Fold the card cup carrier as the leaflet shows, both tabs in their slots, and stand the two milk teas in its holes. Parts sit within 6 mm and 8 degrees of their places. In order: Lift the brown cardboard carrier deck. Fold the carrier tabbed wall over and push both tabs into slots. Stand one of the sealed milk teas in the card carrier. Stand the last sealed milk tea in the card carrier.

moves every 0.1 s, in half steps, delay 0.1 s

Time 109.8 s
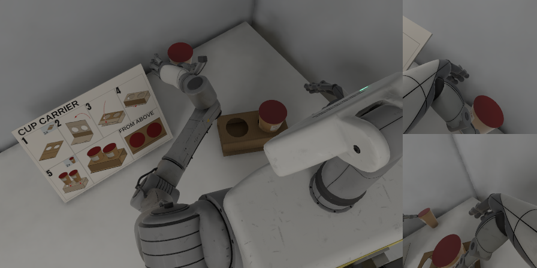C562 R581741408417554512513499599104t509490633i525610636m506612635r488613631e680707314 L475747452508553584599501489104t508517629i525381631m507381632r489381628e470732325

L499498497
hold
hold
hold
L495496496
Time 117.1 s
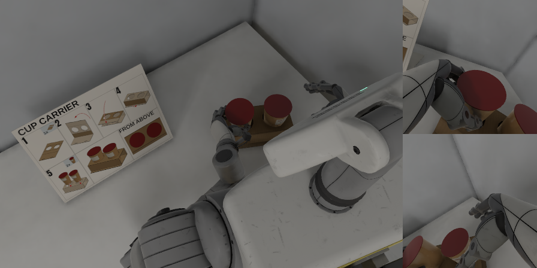C562 R581741408417554512513499599104t509490633i525610636m506612635r488613631e680707314 L528761405556553563575499434069t512492634i526405636m506409635r489411631e465743288

L505494504489500507500t501460492
L507494505489500509500t501460492
L507496505486500510500t501460492
L507496505486500510500t501460492i497526497
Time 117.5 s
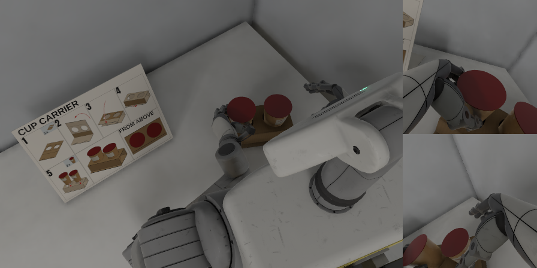C562 R581741408417554512513499599104t509490633i525610636m506612635r488613631e680707314 L529761406553561559575498434069t512491634i526405636m506409635r489411631e466742292

L506496506487500508500t501460492
L507496505487500508500t501460492
L506502502489500507500t501460492
L503510499494500504500t500460492
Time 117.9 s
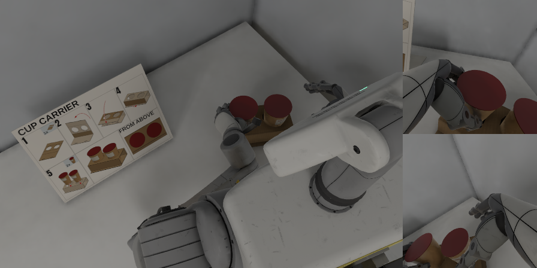C562 R581741408417554512513499599104t509490633i525610636m506612635r488613631e680707314 L530762408549570552576496435068t512491634i526405635m506408635r489411631e469742298

L499518497t500460492e500498506
L497520497t500460492e497498503
L497514497t500460492m501512498
L499504497t500460492
